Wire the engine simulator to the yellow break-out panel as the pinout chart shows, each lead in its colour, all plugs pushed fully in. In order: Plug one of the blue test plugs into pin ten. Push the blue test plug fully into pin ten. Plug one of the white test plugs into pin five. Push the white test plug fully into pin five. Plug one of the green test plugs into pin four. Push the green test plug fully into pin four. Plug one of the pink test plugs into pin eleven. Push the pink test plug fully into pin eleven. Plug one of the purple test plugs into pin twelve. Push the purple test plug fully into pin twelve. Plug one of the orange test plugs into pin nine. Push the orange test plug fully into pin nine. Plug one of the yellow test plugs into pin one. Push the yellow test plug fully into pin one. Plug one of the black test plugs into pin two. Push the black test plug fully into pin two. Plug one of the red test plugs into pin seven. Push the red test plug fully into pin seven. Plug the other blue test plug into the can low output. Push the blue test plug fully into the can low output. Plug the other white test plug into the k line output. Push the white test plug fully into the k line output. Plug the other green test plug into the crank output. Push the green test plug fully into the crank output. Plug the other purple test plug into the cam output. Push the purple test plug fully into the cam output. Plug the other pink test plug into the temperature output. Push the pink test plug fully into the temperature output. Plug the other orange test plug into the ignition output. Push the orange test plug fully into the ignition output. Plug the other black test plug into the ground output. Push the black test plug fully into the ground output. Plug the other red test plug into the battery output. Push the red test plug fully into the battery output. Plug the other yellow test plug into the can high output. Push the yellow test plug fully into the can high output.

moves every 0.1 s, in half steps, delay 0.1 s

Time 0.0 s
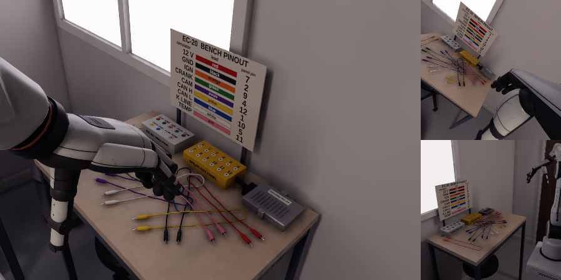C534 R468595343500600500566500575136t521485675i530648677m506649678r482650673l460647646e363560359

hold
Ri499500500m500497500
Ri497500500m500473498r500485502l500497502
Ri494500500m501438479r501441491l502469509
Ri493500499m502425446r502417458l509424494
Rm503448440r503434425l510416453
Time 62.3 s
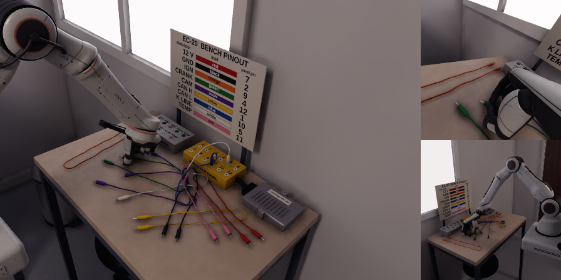C534 R439693496469595504511500599000t525554653i526578656m509563590r486560580l469559573e415554414

R507470495505500495500t503522488i504479487m500501499r500502499l500500499
R513458493511500492500t503518491i504483490m500501498r500502498l500501498
R525446491515500485500t502513493i502487493m500501497r500501497l500501498
R537438489520500478500t502510495i502491495m500501498r500501498
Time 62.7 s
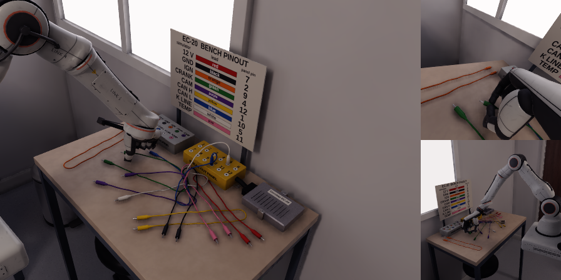C534 R442686496474596509511493599000t525554654i526579656m509564588r486562579l468560571e413550411

R548434485523500471500m500500501r500501500l501500500
R558436483525500463500t502512494i503488494r500500501l501499501
R564440482524500457500t502515492i503485492
R568446483522502453500t502517491i503483490
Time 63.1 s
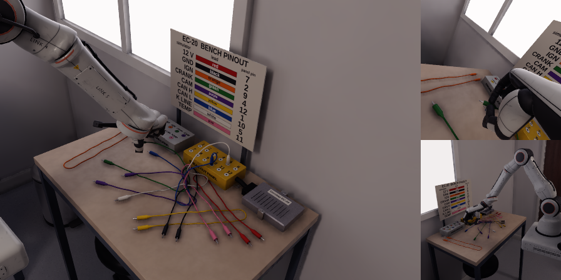C534 R456671494503596529505471596000t526554654i528579656m509564588r486561579l469560571e407541400

R572448484519504450500t502520489i502481488m500500501
R572454484512506447500t503522487i505479486
R571460486506506446500t503523487i505478486
R573468488502508445500l501500501
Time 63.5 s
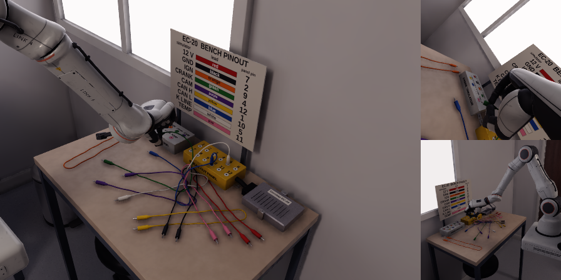C534 R474660492539584538495461592000t525554654i526579656m509564589r486561579l469559571e404537396

R575478490496510446500
R576488491489512445500
R580496493485514446500
R580502493480516449500
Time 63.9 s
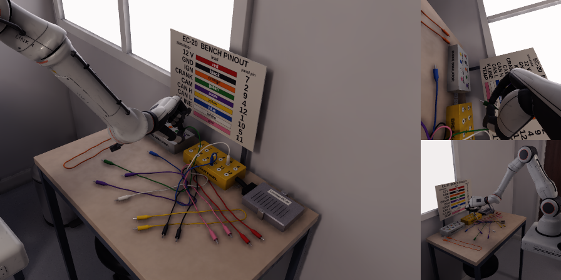C534 R493656489571564529489470595000t525554654i526579656m509564589r486561579l469560572e406540399

R580504493478516451500
R576508493477516456500
R572512494479516463500
R568516495482514469500
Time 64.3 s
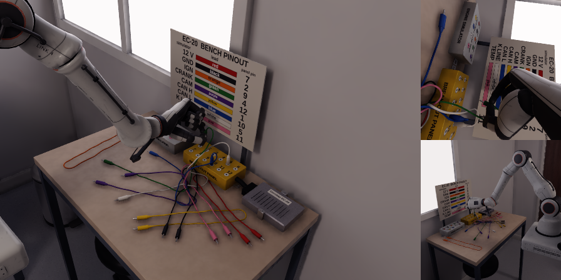C534 R511657487590541511493488599000t525554654i526579656m509564589r486561579l469560572e412546406

R557520497488512478500
R544522498493508485500t503525486i505476485
R527516501496504491500
R515510501
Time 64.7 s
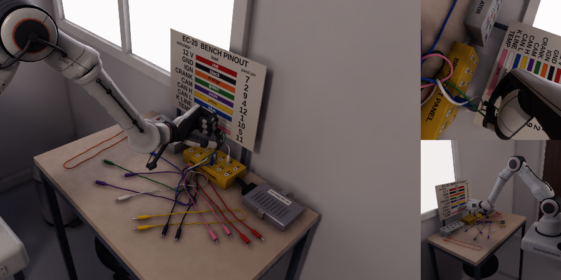C534 R522660486595530502499496600000t525554654i526579656m509564589r486561579l469560572e417554411

R504504501
Rt502522488i504478487m500500499
Rt501518491i503482490m500501497r499501498l500501498
Rt501514493i502486492
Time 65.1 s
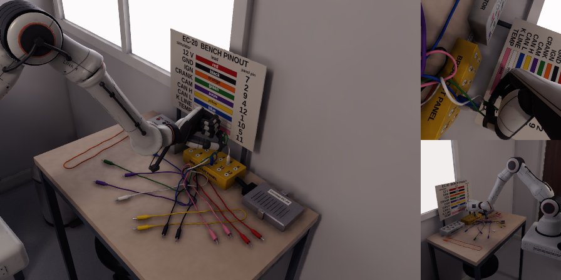C534 R523661487595530502499496600000t525554654i527578657m509565587r486562579l469560571e418555412

Rt501512494i501487493m500500499l500500499
Rm500499501r500500501l500499501
hold
R500500498
R498508498500498498500m500500502l501500501
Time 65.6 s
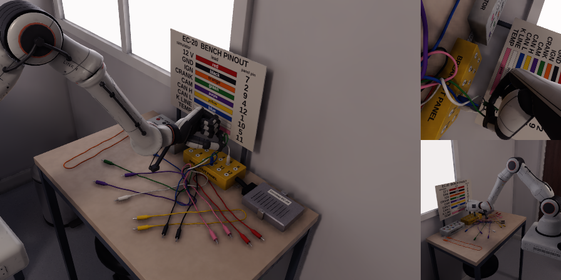C534 R523661487595530503499496600000t525554655i526578657m509564587r486562578l468560571e418555412

R496518499497494494500
R494528499495490495500
R494530499495490495500
R495532497
